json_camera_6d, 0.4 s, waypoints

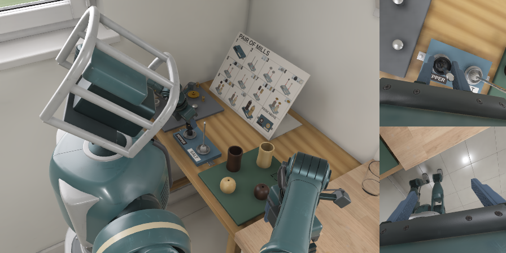R 193 235 728, -2 75 66, 32 63 -71, 110. L 3 -16 1371, 32 51 80, 62 52 -58, 34. Base. Camera 977, 2 -75 -66
{"right": {"position": [0.193, 0.235, 0.728], "rotation": [0.948, -0.198, 0.249, 0.318, 0.628, -0.711], "gripper": 0.110}, "left": {"position": [0.003, -0.016, 1.371], "rotation": [0.716, -0.682, 0.152, 0.622, 0.524, -0.582], "gripper": 0.034}, "base": [0.000, 0.000, 0.000]}

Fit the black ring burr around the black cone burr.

{"right": {"position": [0.193, 0.235, 0.728], "rotation": [0.948, -0.198, 0.249, 0.317, 0.627, -0.711], "gripper": 0.110}, "left": {"position": [0.002, 0.010, 1.395], "rotation": [0.715, -0.682, 0.151, 0.622, 0.523, -0.583], "gripper": 0.000}, "base": [0.000, 0.000, 0.000]}
